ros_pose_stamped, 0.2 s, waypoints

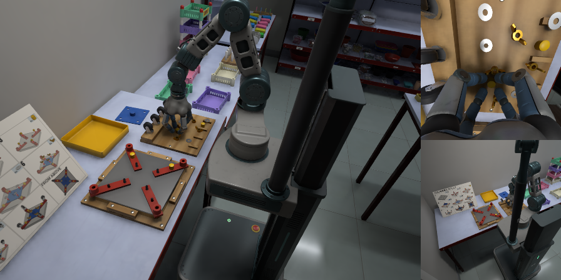R 374 -112 25, 0 0 -100, -75 66 0, 28, tips 0 -24 158, 24 0 157, 0 24 157, -24 0 157. Base. Camera 24 777 754, 17 -75 -63, -95 -29 9
pose: {position: {x: 0.3744, y: -0.1122, z: 0.0245}, orientation: {x: -0.412, y: 0.911, z: 0.001, w: 0.002}}
gripper: {position: 0.0283}
thumb: {thumb_x: 0.0000, thumb_y: -0.0236, thumb_z: 0.1576}
index: {index_x: 0.0240, index_y: 0.0000, index_z: 0.1573}
middle: {middle_x: 0.0000, middle_y: 0.0236, middle_z: 0.1571}
ring: {ring_x: -0.0240, ring_y: 0.0000, ring_z: 0.1573}
base: {forward: 0.0000, left: 0.0000, turn_left: 0.000}

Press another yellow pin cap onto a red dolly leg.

pose: {position: {x: 0.3742, y: -0.1124, z: 0.0218}, orientation: {x: -0.411, y: 0.911, z: 0.000, w: 0.003}}
gripper: {position: 0.0195}
thumb: {thumb_x: 0.0000, thumb_y: -0.0186, thumb_z: 0.1576}
index: {index_x: 0.0199, index_y: 0.0000, index_z: 0.1573}
middle: {middle_x: 0.0000, middle_y: 0.0196, middle_z: 0.1571}
ring: {ring_x: -0.0190, ring_y: 0.0000, ring_z: 0.1573}
base: {forward: -0.0001, left: 0.0000, turn_left: 0.001}
